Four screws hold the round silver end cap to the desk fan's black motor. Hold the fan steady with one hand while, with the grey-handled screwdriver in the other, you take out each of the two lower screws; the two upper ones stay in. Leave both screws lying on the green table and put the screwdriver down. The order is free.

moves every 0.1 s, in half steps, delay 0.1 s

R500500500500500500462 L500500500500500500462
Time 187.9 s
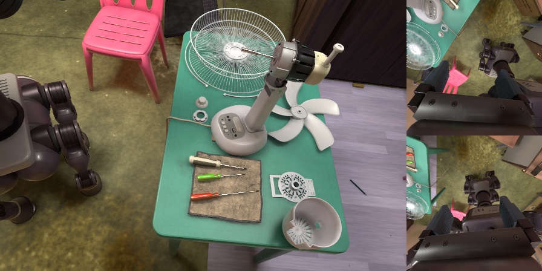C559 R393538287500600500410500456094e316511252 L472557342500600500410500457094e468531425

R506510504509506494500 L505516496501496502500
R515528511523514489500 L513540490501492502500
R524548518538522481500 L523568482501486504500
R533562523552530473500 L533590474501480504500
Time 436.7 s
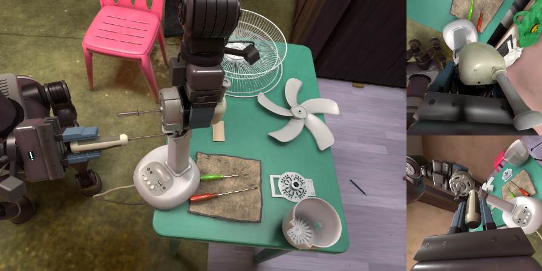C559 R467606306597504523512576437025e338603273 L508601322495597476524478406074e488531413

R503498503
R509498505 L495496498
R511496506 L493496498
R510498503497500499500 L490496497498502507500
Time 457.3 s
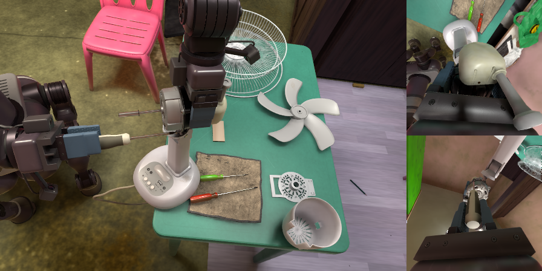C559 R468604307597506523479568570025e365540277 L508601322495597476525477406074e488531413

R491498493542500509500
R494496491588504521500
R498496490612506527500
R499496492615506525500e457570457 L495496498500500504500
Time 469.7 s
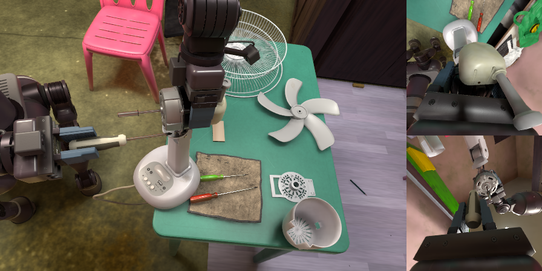C559 R467604304597505525478467592025e351560264 L508601322495597476525477406074e488531413

R500502500616506527500
R500504500614506528500
R500506500614506528500
R500506500614504528500e478578520
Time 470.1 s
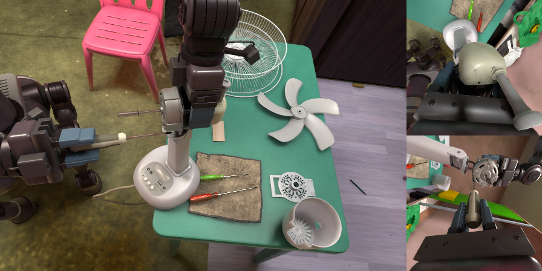C559 R468604304597504525495407537025e344578263 L508601322495597476525477406074e488531413

R498506501616504527500
R498506501614506528500
R497504503614506528500
R498502505614506526500
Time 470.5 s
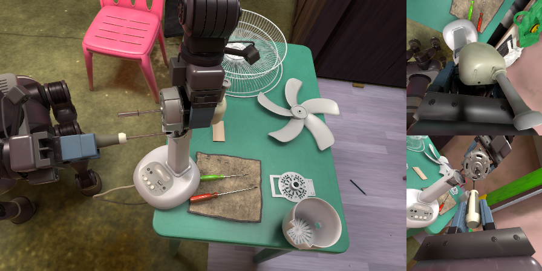C559 R467605304597504525515411456025e340592267 L508601322495597476525477406074e488531413

R498504505614506526500
R498502505614504528500
R498500505614504528500
R498500507614504528500
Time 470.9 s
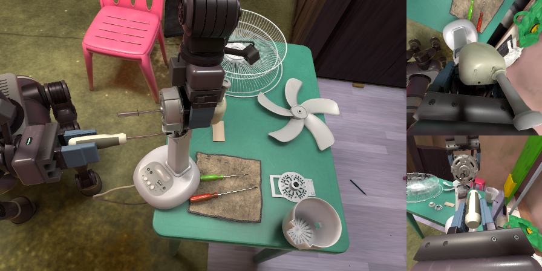C559 R467606304597503524524477406025e339598270 L508601322495597476525477406074e488531413

R498498505614506528500
R498496505607504526500
R499496503584504521500
R498496501555502513500
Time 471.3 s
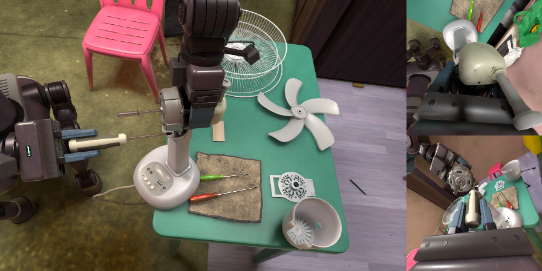C559 R467606306597504524517557420025e338602272 L508601322495597476525477406074e488531413

R498498501526502505500
R498500501509500501500
hold
hold
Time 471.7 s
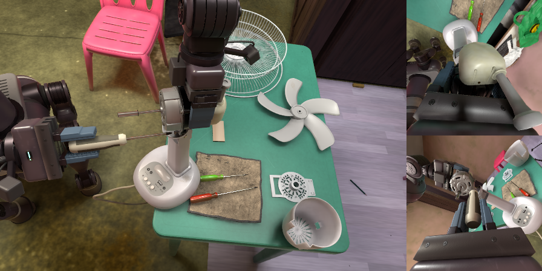C559 R467605306597504524512576437025e338603273 L508601322495597476525477406074e488531413

R504500500
R510498503 L495496498
R510498504 L493496498500502504500
R509498505496500500500 L490496497
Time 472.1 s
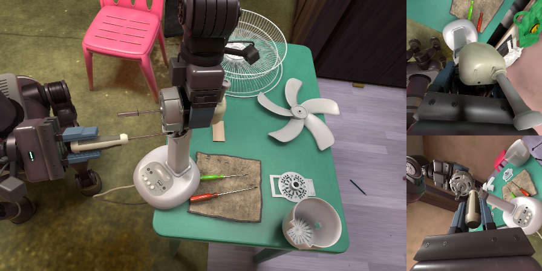C559 R468605306597504524513576437025e339603274 L508601322496597476525478406074e488531413

R509498505479498495500
R508500503455498490500
R509500501428496481500 L488496496498504507500
R509500501409496476500
